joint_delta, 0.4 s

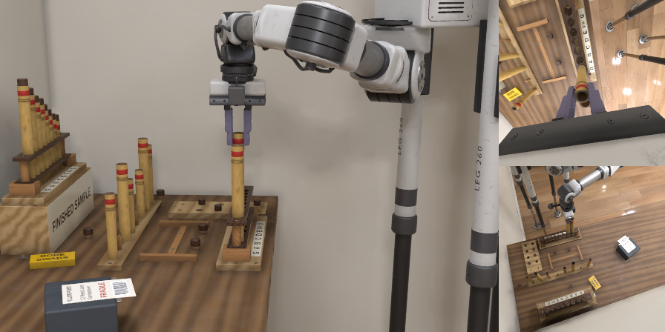R joints -50 105 78 139 71 86 20, 524 -119 1001, 0 -1 -100, -94 33 0, 23. Torso joints 655. Base. Camera 898 1299 1308, -26 -93 -24, -96 27 -1

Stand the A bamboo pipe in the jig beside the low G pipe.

R506482558514557473490497 B500500500
